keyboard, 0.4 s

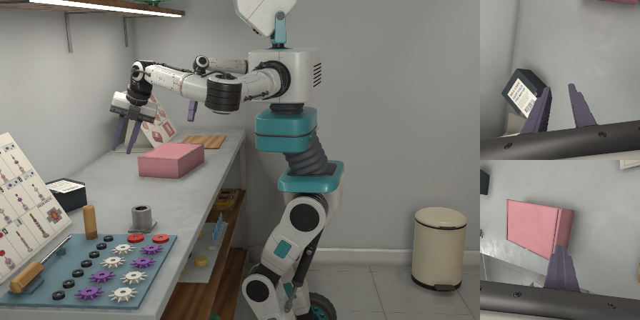R -217 347 2025, -16 83 -54, 24 56 79, 0. L -371 333 1454, -39 89 23, 91 35 21, 33. Base. Camera 512, -1 25 97, 100 3 0

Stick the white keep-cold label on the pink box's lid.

L> a39 f6 s101 k2 e18 j13 z3
